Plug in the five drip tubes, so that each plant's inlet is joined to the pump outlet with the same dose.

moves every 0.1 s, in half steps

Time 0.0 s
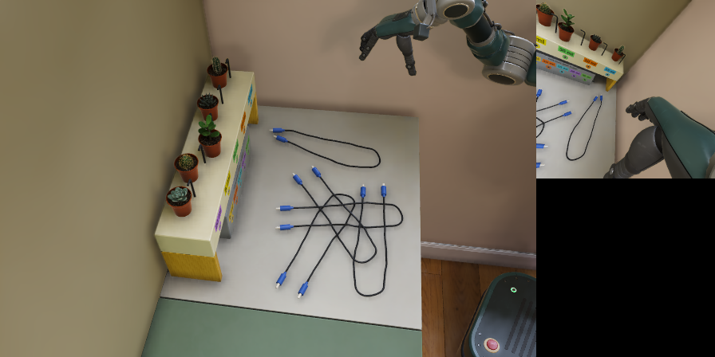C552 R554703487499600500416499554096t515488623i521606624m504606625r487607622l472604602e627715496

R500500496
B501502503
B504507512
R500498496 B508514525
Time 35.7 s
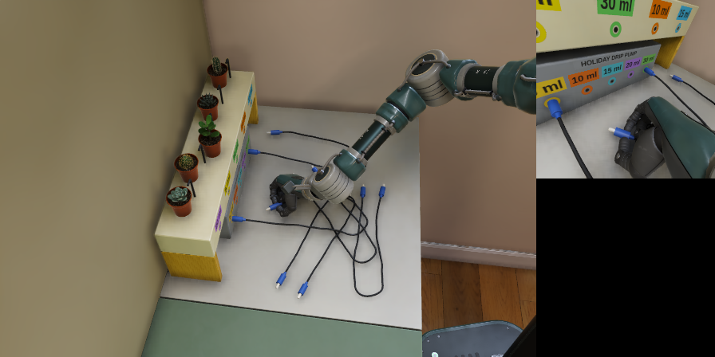C552 R486786448458589482460500592002t518533606i518557608m507543570r490540562l479540556e579707475

Rm500500497r500500497l500500498
R502494498m500500497r500500497l500500498
R502484498
R502468498m500500497r499501498l500501498
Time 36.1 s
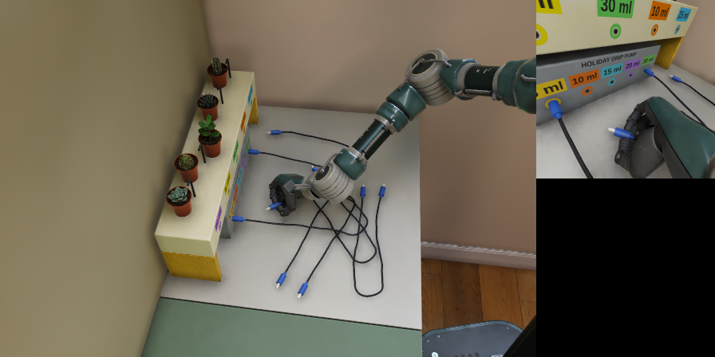C552 R486784448458589482460500592002t518533606i519557607m507544567r491540559l479540554e579706475

R502450498
R500430496500502500500
R497410492500506500500m500501499r500502499l500501499
R490408481502520498500e476478497
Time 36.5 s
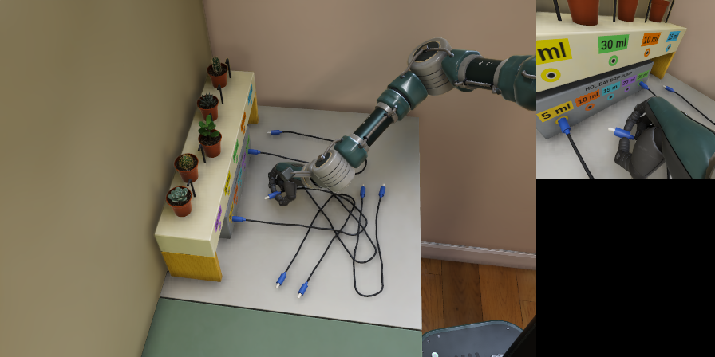C552 R486770447457589483462500592002t518533606i519557607m507544564r490541557l478541552e580701479

R480424465502540496500t500502499i500496498m500501499e448502463
R473442454500552496500t500503498i501495497r500501499l500500499
R472454450500556496500t500504498i501494497
R473462454501554494500t500505497i501493496m500500499
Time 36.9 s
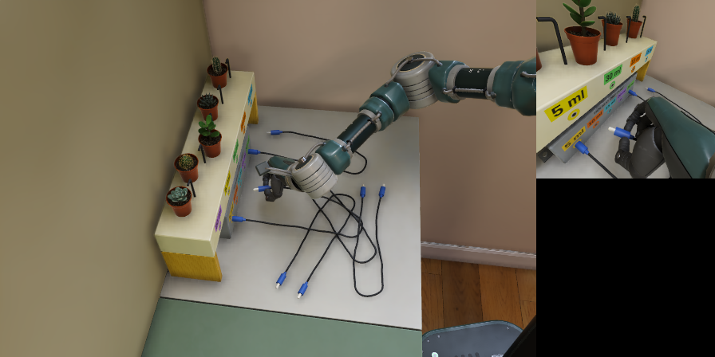C552 R482758441456590495490500599002t518534606i519557607m507545564r490543556l478542551e567704467

R476470463500544496500t500505497i501492496
R477480475500530498500t500504498i501493497
R477494489500516498500t500501499i501496498
R482500496t500500499
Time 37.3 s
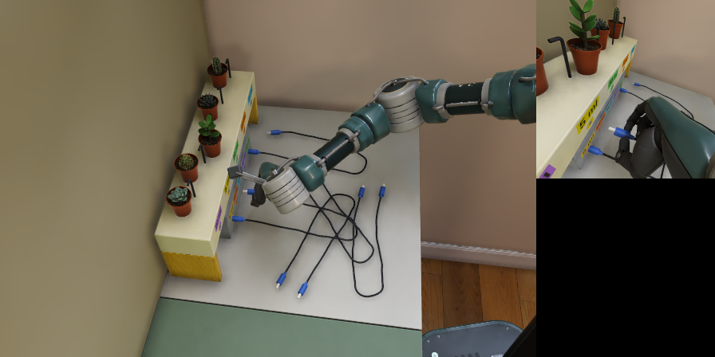C552 R475753435460591507519501598002t518534606i518557608m507545563r490543556l478541551e557706454

R492500497502502500500
Rm500500501
Ri500497498
hold
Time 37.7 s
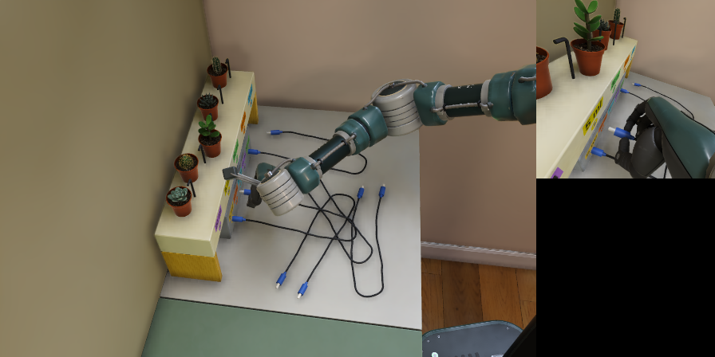C552 R474753434460591508520500598003t518533606i519557607m507545563r490543556l478541551e556706452

R498498500498498498500
R488498503497498494500
R480496502497498494500
R476496501499498494500
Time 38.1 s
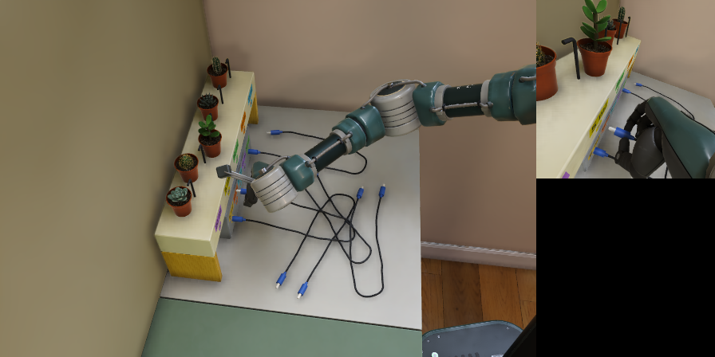C552 R472753435463593506519501598003t518533606i519557607m507545564r490543556l478541551e555705451

R480496502500498496500
R484496500
R490498501
R492498501
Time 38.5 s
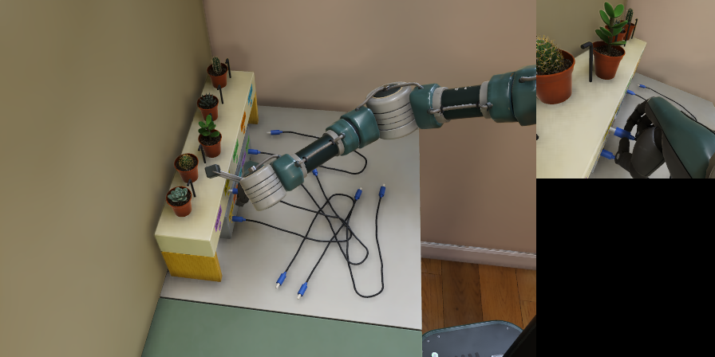C552 R468753435465593506518500598003t518533606i519557607m507545564r490543556l478541551e553703448

R494498501
Rt500502499i501496498
Rt500501500i500497499
Rt501503499i501495498
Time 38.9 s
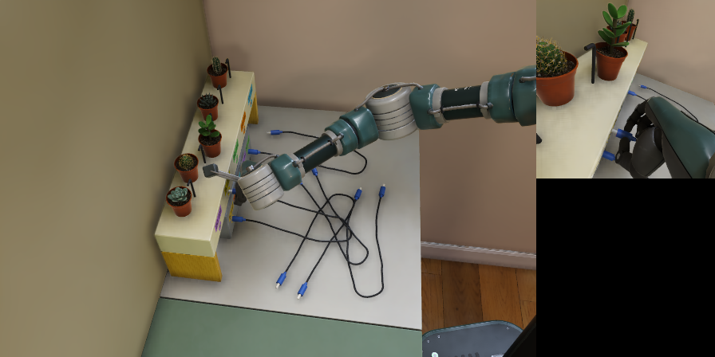C552 R467753436465593506518500598002t517534606i518557607m507545564r490543556l478541551e552703447

Ri501494498m500500499
R498498498t501507497i502491496m499500500l501500501
R494498497500502500500t501512494i503486492e489490491
R488498499500504500500t501515492i503484490l501500500
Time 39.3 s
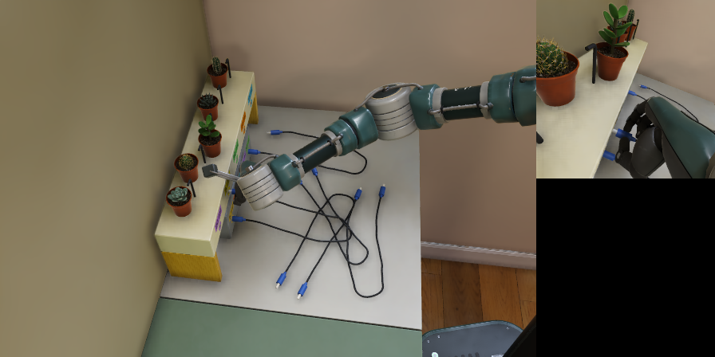C552 R466753436465593506519500598001t518534606i519557608m506545563r490543556l478541552e551703447

R486498498500506502500t502515491i503484489m501500500
R486496498m501500499
R484494500500504502500
R484496498500506500500
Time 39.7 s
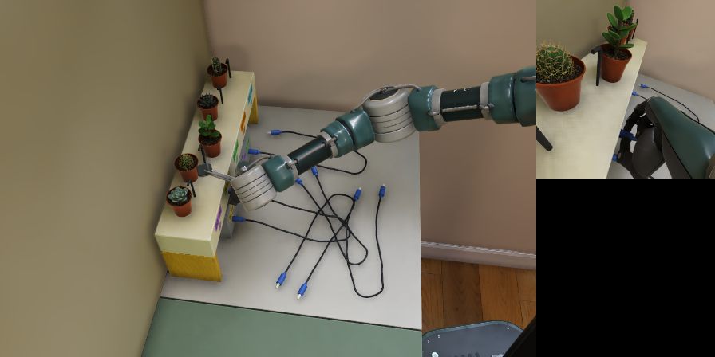C552 R464753436464593507522501598001t516535605i519557608m507545563r490543556l479541551e550702444

R482496498
R480496500500502502500
R484496498500502502500
hold
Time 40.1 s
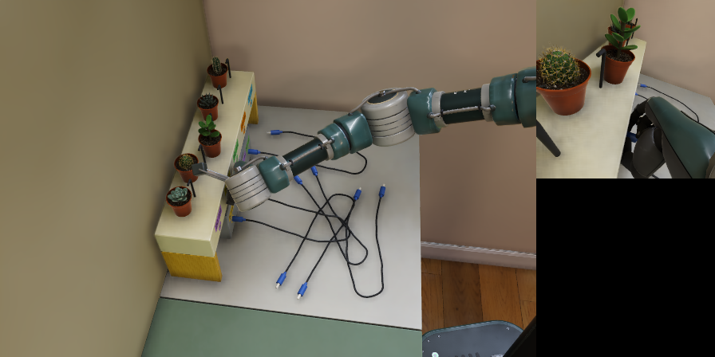C552 R462753436465593508525501597001t515535605i519557608m507545563r490543556l479541551e548701441

hold
R494496497t504510496i502486492
R498496498t502504499i501495498
Rt500499500i499500500
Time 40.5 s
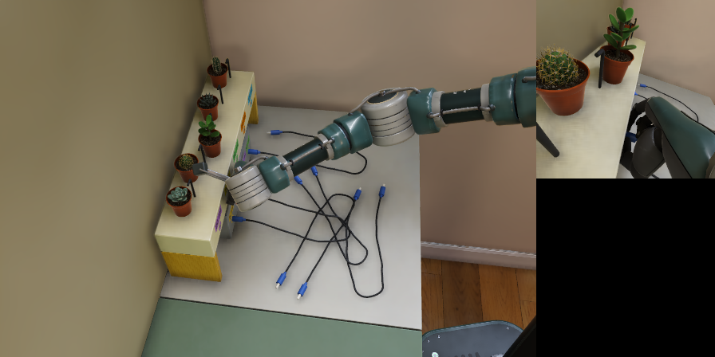C552 R462753436464593508525501597001t515535606i520557609m507545563r490543556l479541551e548701441

R498498498t499499500i499501500
Rt499498500i499502500
R504498497t500497500i500502500
R515494496t500495501i499506500m500500502r500499501l500499501
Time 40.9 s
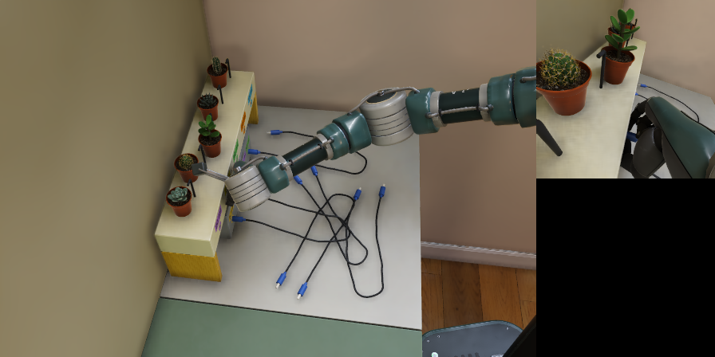C552 R462752436464593508525501597005t515532605i518561609m507545563r490543556l479541551e548701442

R528488499t502497500i499506499m500499506r500498504l500499504
R544480516500504500500t502499501i499504499l500499503
R556476537500508500500i500500499m499500506r500499507l501499506
R565486560502520502500t501500501i500499500m499500506
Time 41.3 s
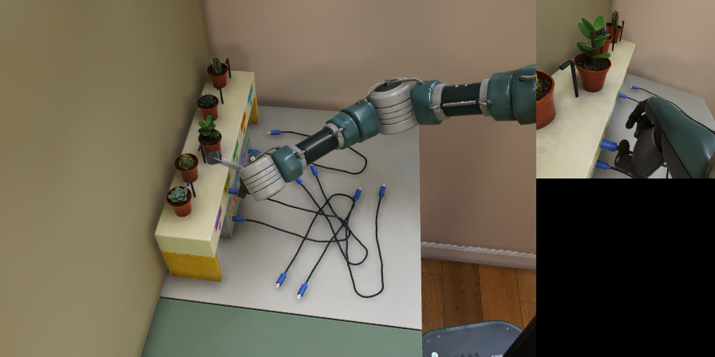C552 R472749441464593510529501596009t516530606i518565608m506544570r490541562l479540557e553702450

R569504577503532504500t501497500i500502500r500500504l501499504e538506555
R567522581503542506500r500500502l500500502e535510543
R565534575505548507500m500500502l500500501e533516528
R565546560505550507500
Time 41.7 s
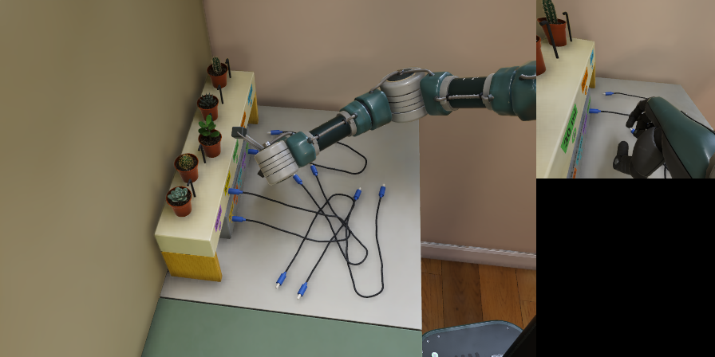C552 R484753457464591522554501584013t517527606i518567608m506544574r490541565l479539559e561705460

R565556546507552507500r500500501
R561566532507552507500
R551574514507550507500e518562452
R541572497507540505500e519578426
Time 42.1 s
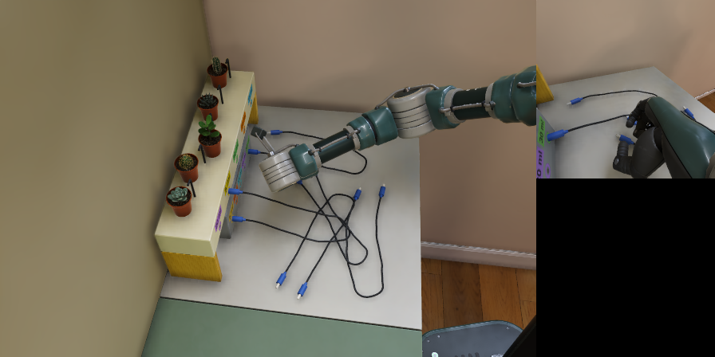C552 R498769465472587540584502555013t517527606i517568608m506543574r490541566l479539559e566714457

R534566484506528501500e518570422
R523546481504516500500e509542441
R510530485e502520464
R503514492
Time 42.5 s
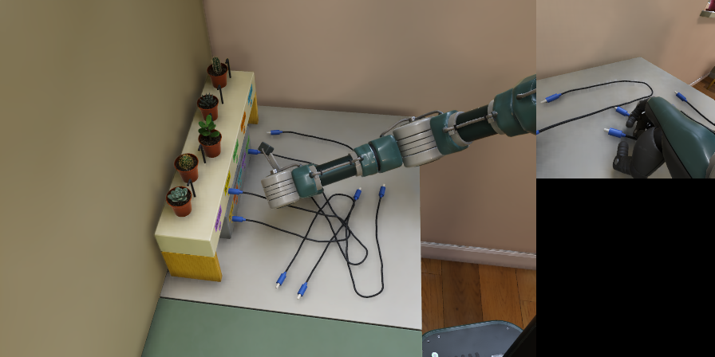C552 R501779463476587544589501546013t517527606i517568608m506543574r490541566l479539559e569725444

hold
hold
hold
R503510512500496500500e506504501
R505520527500490500500e514510502
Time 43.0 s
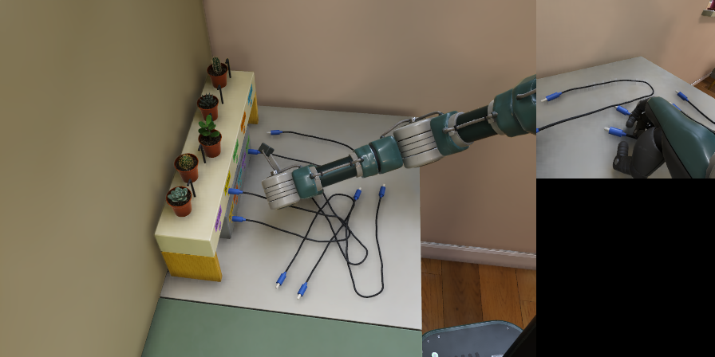C552 R501780463476587544588501547013t517527606i517568608m506543574r490541566l479539559e570725444

R507524527500492500500e514512500
R506522517500494500500t500503500i500497500e509508495
R503518504t500505500i500495500e503508488
R502512500e500506486
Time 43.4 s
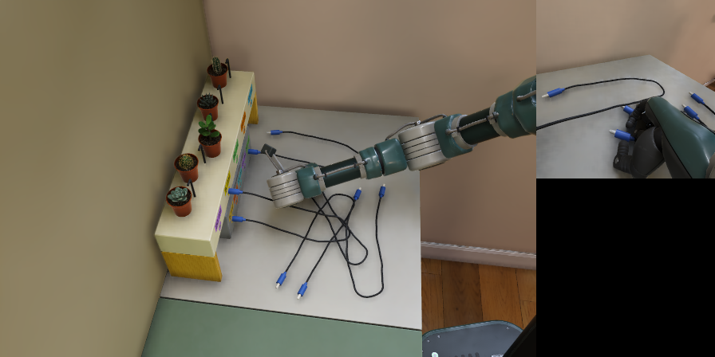C552 R502785468474587543586500552009t517530606i517565608m506543574r490541566l479539559e572728443

Ri500495500e499504488
R502500498i501495500
Rt500501500i501495500
Rt500502500i501495500e499504490
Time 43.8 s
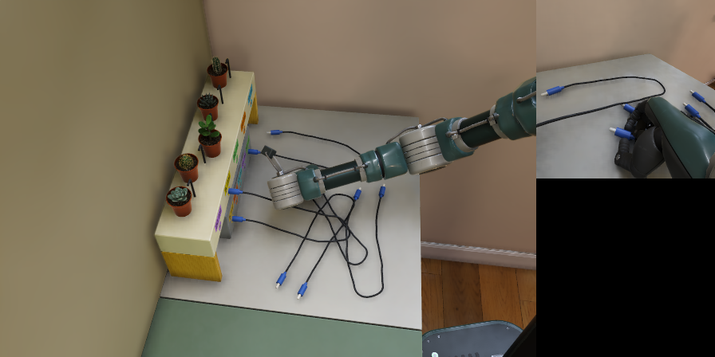C552 R502786468474587542586500552004t517532606i518560608m506543574r490541566l479539559e572728441

Rt500503500i500495500
Rt500501499i500497499
Rt501505497i501494496m500500497r500500498l500500498
Rt501510495i502490494r500500497
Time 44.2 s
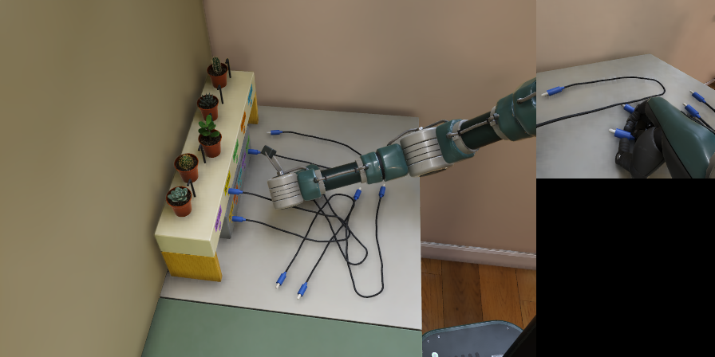C552 R502786468474587543586500552002t517533606i518557608m506543574r490541566l479539559e573729440

Rm500500497l501500497
Rm500500497r500500497
Ri502491495m500500497r500500497l501501498
R502490498m500500497l500500498
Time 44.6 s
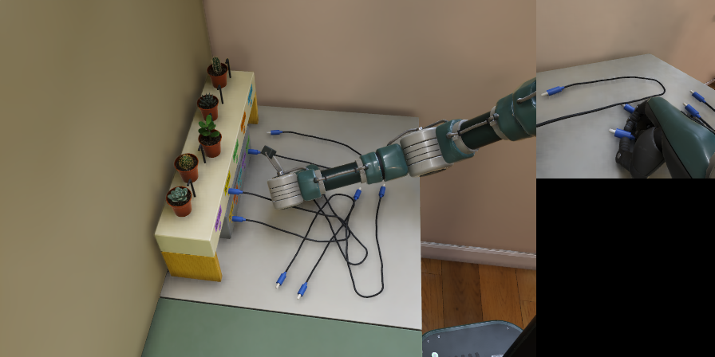C552 R502786468474587543586500552001t517534606i519557608m506543570r490540562l479539556e573729440

R502476498m500500497r500500497l500500498e502504496
R499458494500496502500e507510491
R492450487498490502500m500500497r500500497l500501498e510512487
R475460473493472505500e514514484
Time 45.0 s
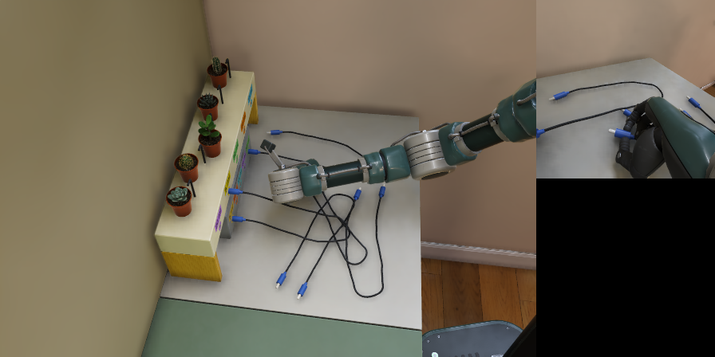C552 R501778466472587541584502555001t517534606i519557608m506544566r491540559l479540554e575731439

R461476459491456507500m500500497r499501498l500501498e519516490
R454490450489444507500e520512502
R452498448487440506500e517506512
R452500448487440504500m500502499r500501499l500501499e512500518
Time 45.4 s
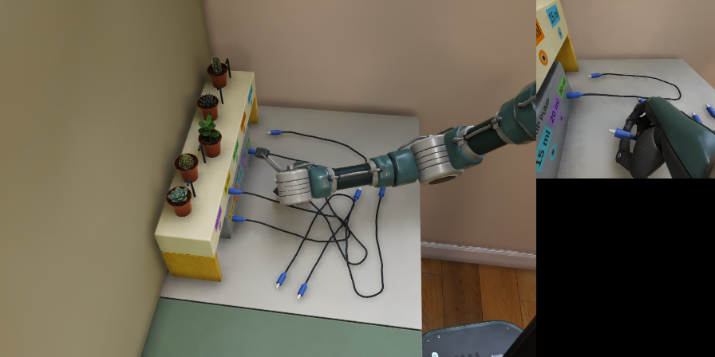C552 R492776457458588523562509578001t517534606i519557608m506544563r490541557l478541552e579734439

R450500449485442504500
R453502456488450503500
R460502465490462501500r500502499
R466506480494476501500
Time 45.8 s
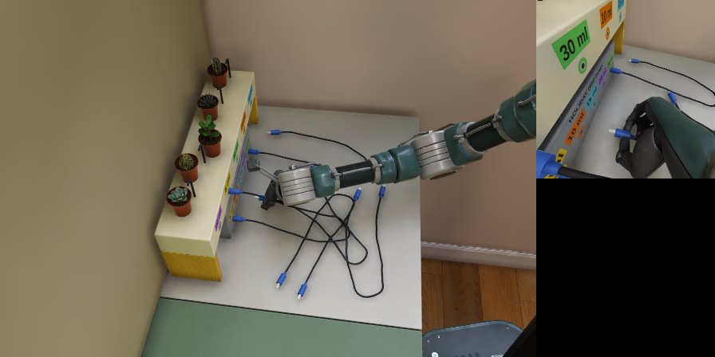C552 R481776447452588497527518595002t517534606i519557608m506545563r490542556l478542551e579733441

R473506493
R486504496
R498500498500500500500
hold
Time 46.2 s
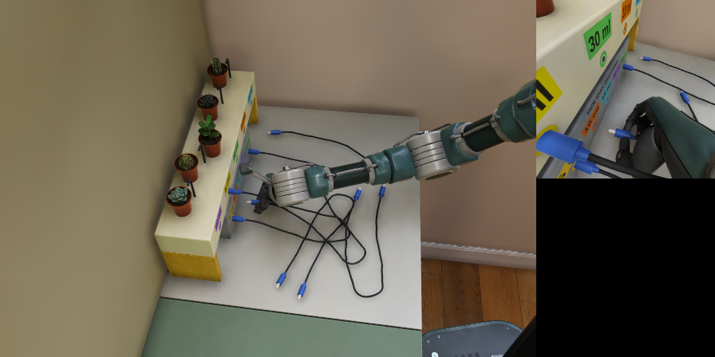C552 R476778445452588492520520596002t517534606i519557608m506545563r490543556l478542551e576732440

hold
R492496501500502498500
R480496502498506498500
R476496501498506498500
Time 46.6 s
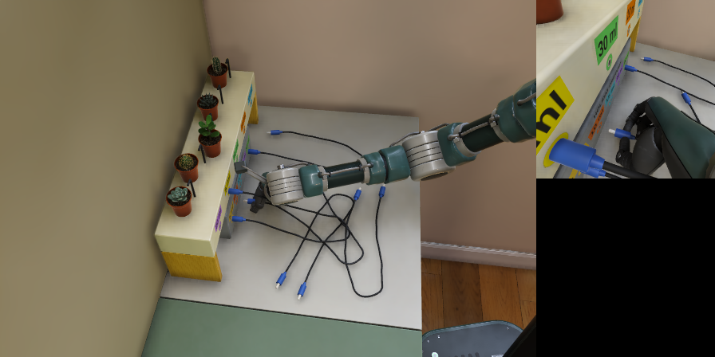C552 R473777445453588492522521595002t517534606i519557608m506545563r490543556l478542551e573730439

R478498501500504498500
R482498502
R488498503
R490496501
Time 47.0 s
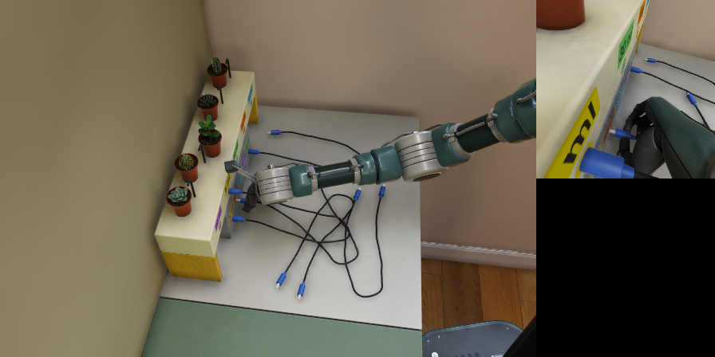C552 R469777446454589493524520595002t517534606i519557608m506545563r490543556l478542551e569728436

R492496501
hold
hold
hold
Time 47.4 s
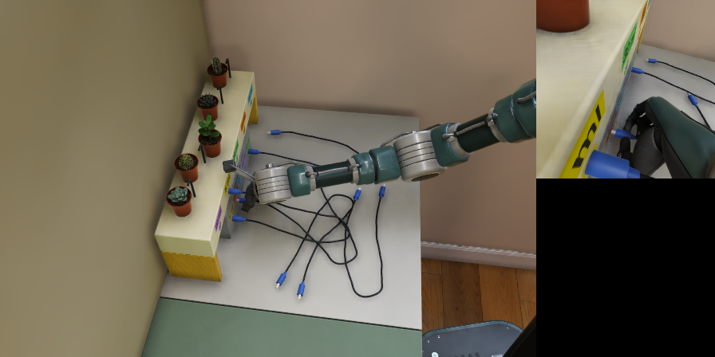C552 R468777446454589493524520595002t516534606i519557608m506545563r490543556l478542551e568727436

R492498497500502500500t503514493i502487492
R488498497500504502500t504517491i503484490
R486498496500504502500t504518490i503483489
R484496498500504502500
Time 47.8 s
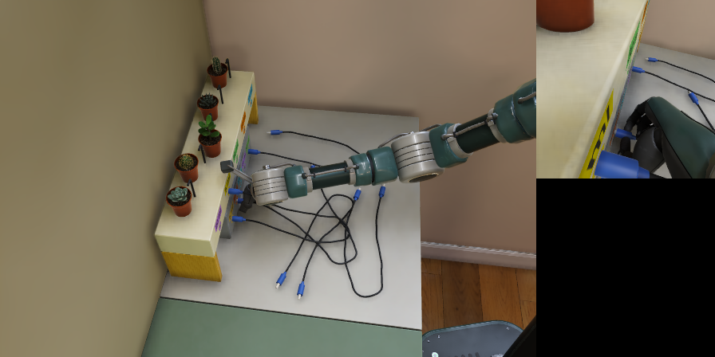C552 R467778446454588494526520594001t516535606i518557608m506545563r490543556l478542551e566726434

R480494500500504502500
R480492498500504502500
R478490497500504502500
R476490497500504502500
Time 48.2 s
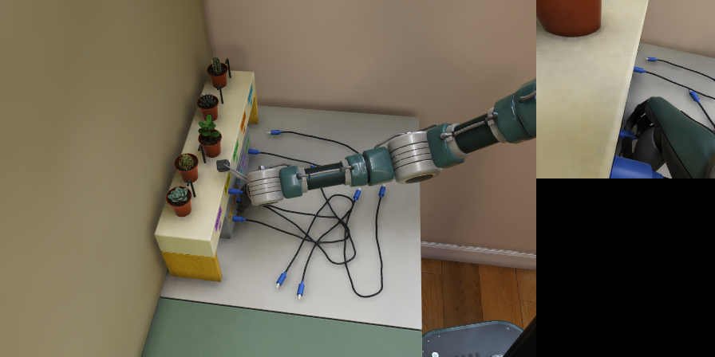C552 R465777446453588495529521593001t514535605i518557608m506545563r490543556l478542551e563724432

R478490497
R484490496502502502500
hold
hold
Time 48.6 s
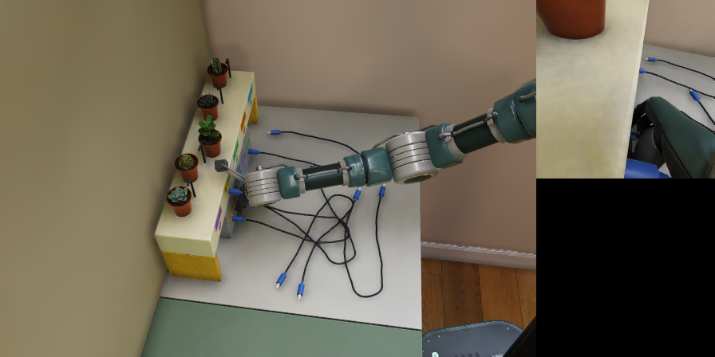C552 R464777446453588496530521593001t514536605i518558608m506545563r490543556l478542551e562723432

R490492497t505513494i503486492
R494494497t502504498i501495498
R496494498500500500500t500499500i501500500
R498496498t500498500i500501500
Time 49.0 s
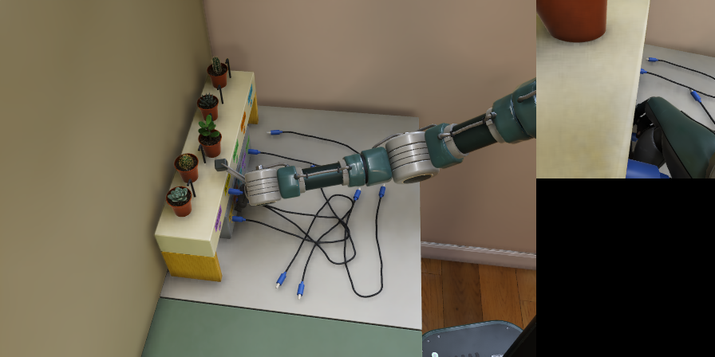C552 R464777446452588496530521593001t514535605i518559609m506545563r490543556l478542551e562724432

R502498496t500497501i500501500
R506498497t500497501i500502499
R517494496t500495501i499505499m500499502r500499501l500499501
R529490493500498498500t502497500i499505499m500499505r500499502l500500503
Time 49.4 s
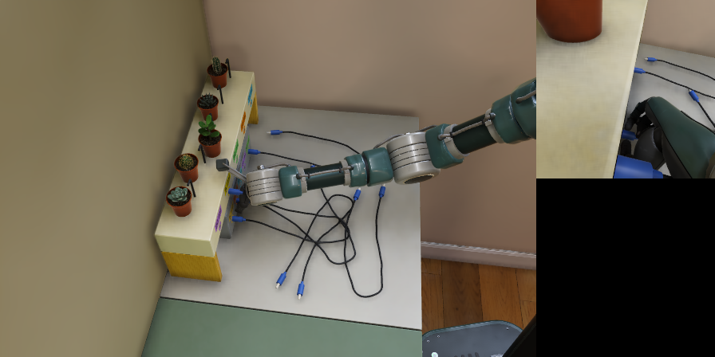C552 R465776446453588495530521593008t514531606i518563608m506545564r490543556l478541552e564725433

R543484495498488500500t503498500m500500506r500498506l500499503e540522535
R553484498498474498500t503500500i500501500m500500506r500499504l501498506e558526553
R554488501497452496500t502500500i500499500m500500505r500498506l501499503e568522571
R548492502493432495500t501497500i500502500m500499505r500499505l500500503e571510581
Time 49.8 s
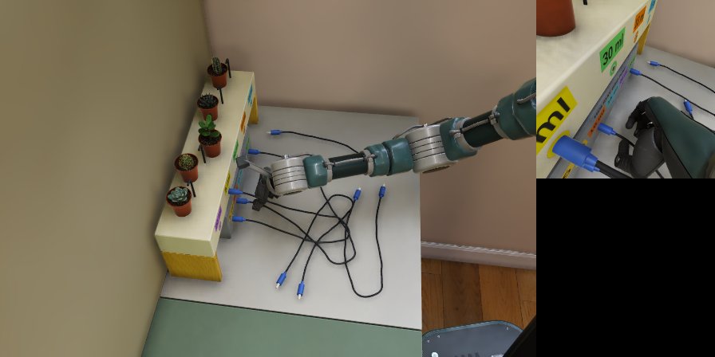C552 R476774445458589482505523597010t517530606i517565608m506544571r490540563l479540557e576730443

R544496503493422493500m500500502r500499503l500500502e566494587
R540498501495420491500m500500502r500500502e554480583
R538498501495418491500m500500501
R536498502497418494500l501500501
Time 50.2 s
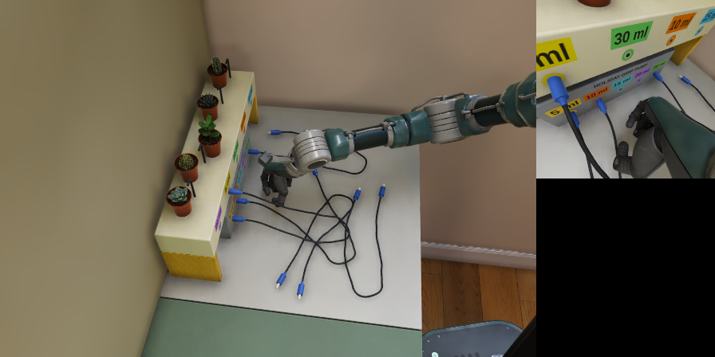C552 R485774445481590460451527583013t517527606i517567608m506544574r490540566l478540559e588727461

R536498502499418494500
R536500502499418494500l500499501
R534500502501418494500
R534500502502418496500
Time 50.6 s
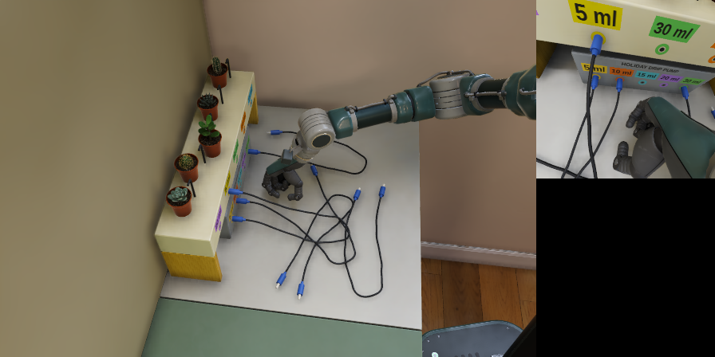C552 R493774446511590458413529540013t517527606i517567608m506544574r490540566l478539560e592719472

R534498500502418498500
R534498500500418500500
R534498500500416502500
R534500500500416502500
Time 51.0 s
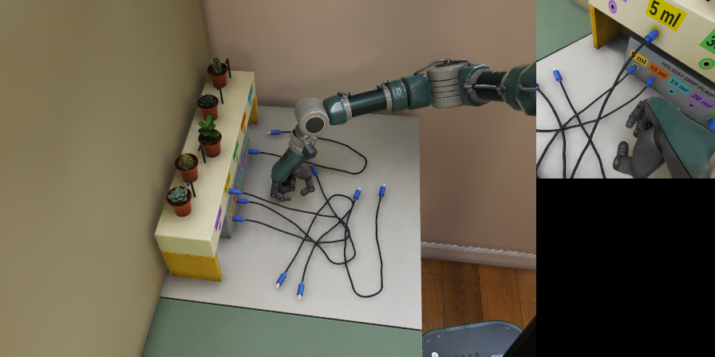C552 R500774447531591471405529491013t517527606i517567608m506544574r490540566l478539560e590713476

R534500498498416502500
R537500496496418503500
R536500498494418503500
R536500498494418503500
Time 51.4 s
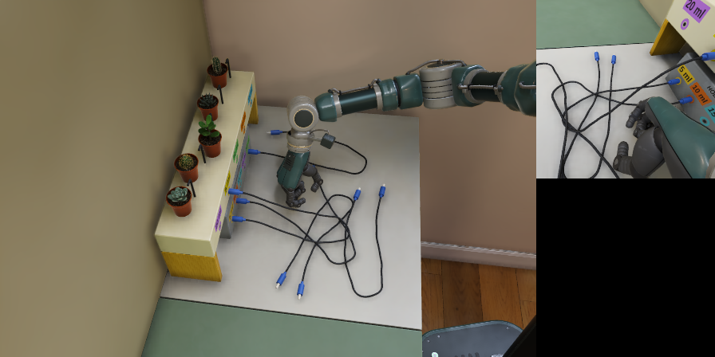C552 R509775447541591494432526432013t517527606i517567608m506544574r490540566l478539560e585712475

R536498498492418501500
R537500496490418499500
R537500496488418497500
R538500499488418497500
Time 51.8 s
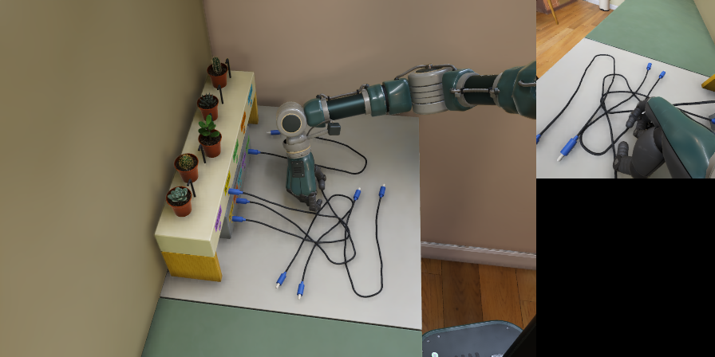C552 R515775448540591510477521405013t517527606i517567608m506544574r490540566l478539560e578712471

R538500499489418495500
R538500499489418491500
R539500497492418487500
R539502497492420487500e467484486
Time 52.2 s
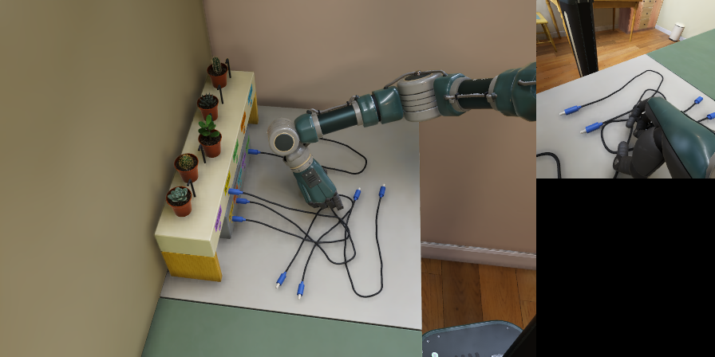C552 R524776448533590528544512411013t517527606i517567608m506544574r490540566l478539560e572711466

R539502497494422485500e466468496
R540504501496424485500e468462500
R536506500498434486500e474468499
R530506502499450488500e480478498
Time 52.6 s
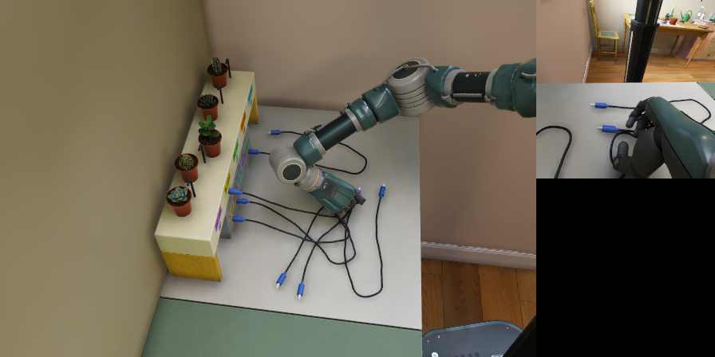C552 R531777449524588541584503445013t517527606i517567608m506544574r490540566l478539560e566704466

R522510501501468492500e489492495
R514514498500484496500
R508510497500494498500
hold
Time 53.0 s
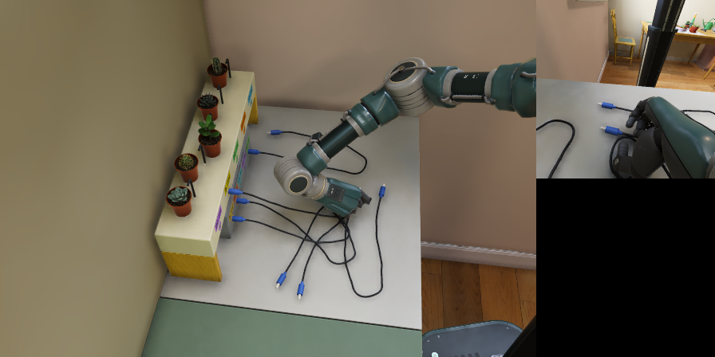C552 R533779449521587544590501456013t517527606i517567608m506544574r490540566l478539560e565704465

hold
R502500498
R506502501
R519510510500494500500
R532518520500488500500
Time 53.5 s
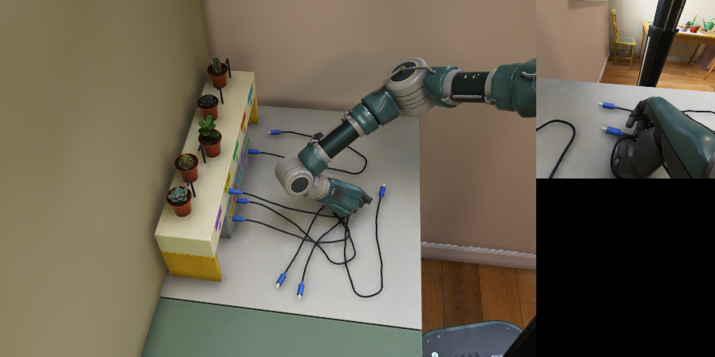C552 R535780450521587545590501457013t517527606i517567608m506544574r490540566l478539560e566704466

R530524518500488502500
R519522510500492502500t500503500i500497500
R510518503t500505500i500495500
R504514500i500494500
